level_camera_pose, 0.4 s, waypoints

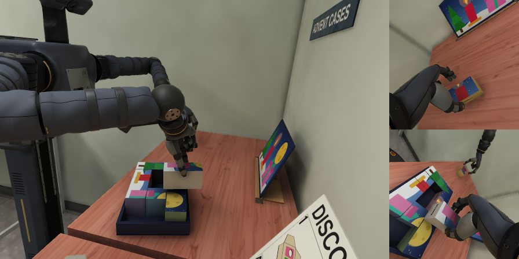R -13 284 563, 30 95 2, -8 0 100, 46, tips 15 15 125, 24 75 126, 6 75 125, -10 43 56, -22 41 51. L -29 334 1026, 0 100 0, -100 0 -3, 67, tips 15 -6 125, 23 -87 125, 6 -88 125, -10 -40 66, -21 -39 60. Base. Camera 418, 2 31 95, 100 -7 0
R497571391530595502492500600046t500500500i500500500m500500500r500500500l500500500 L493583507500600500400500497067t500500500i500500500m500500500r500500500l500500500 B500500500

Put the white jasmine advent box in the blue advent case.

R474572371530596502493500600031t501512498i499494500m500494499r500499500l501499501 Li500501500m500501500l501500499
